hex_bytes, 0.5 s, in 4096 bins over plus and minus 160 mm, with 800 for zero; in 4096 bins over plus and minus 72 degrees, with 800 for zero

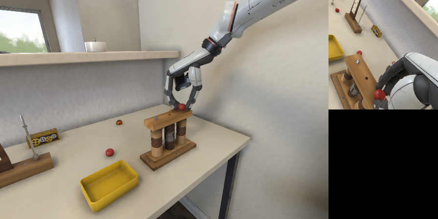R 62 181 526, 0 100 1, -94 0 34, 20, tips 21 46 176, 34 88 178, 9 86 177, -14 61 80, -31 59 72. Base. Camera 360, 0 36 93, 100 1 0

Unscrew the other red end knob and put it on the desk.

80580F80E8058042F9F65800800800800800800800800800800800800800800800800800800
